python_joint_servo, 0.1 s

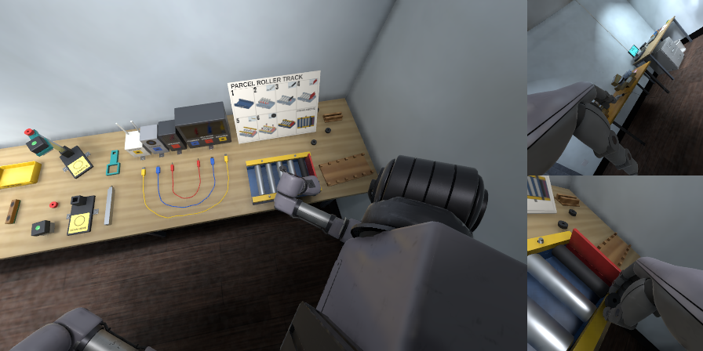R joints -25 3 104 -25 -104 130, 170 -383 80, 0 0 -100, -65 -76 0, 24, tips 16 27 124, 22 66 125, 5 66 125, -12 43 55, -28 40 51. L joints 20 10 80 -54 -109 75, 436 495 297, -26 37 -89, 11 -91 -41, 96, tips 15 12 123, 26 -105 124, 5 -106 125, -16 -106 122, -40 -102 103. Torso joints 636. Base. Head -60 68. Camera 189 -49 924, 19 -32 -93, -87 -50 0
right.servo_j([-0.437, 0.055, 1.820, -0.432, -1.813, 2.275])
right.gripper.move(0.024)
right.move_thumb(0.016, 0.027, 0.124)
right.move_index(0.022, 0.066, 0.125)
right.move_middle(0.005, 0.066, 0.125)
right.move_ring(-0.012, 0.043, 0.055)
right.move_little(-0.028, 0.040, 0.051)
left.servo_j([0.350, 0.176, 1.394, -0.950, -1.898, 1.318])
left.gripper.move(0.096)
left.move_thumb(0.015, 0.012, 0.123)
left.move_index(0.026, -0.105, 0.124)
left.move_middle(0.005, -0.106, 0.125)
left.move_ring(-0.016, -0.106, 0.122)
left.move_little(-0.040, -0.102, 0.103)
torso.move(0.636)
base.move(0.000, 0.000, 0.000)
head.move(-1.047, 1.186)

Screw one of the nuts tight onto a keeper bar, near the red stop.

right.servo_j([-0.527, 0.017, 1.849, -0.579, -1.585, 2.013])
right.gripper.move(0.026)
right.move_thumb(0.016, 0.025, 0.124)
right.move_index(0.022, 0.067, 0.125)
right.move_middle(0.005, 0.068, 0.125)
right.move_ring(-0.012, 0.042, 0.056)
